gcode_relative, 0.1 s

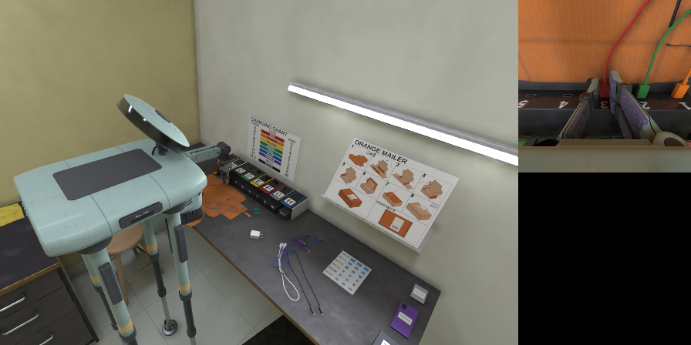R 720 337 795, 9 0 -100, -1 100 0, 15. Base. Camera -204 -777 1808, 62 56 -55, 70 -71 8

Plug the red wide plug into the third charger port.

G91 G1 X-0.6 Y0.2 Z0.6 A0.1 B0.0 C0.2 S27.1
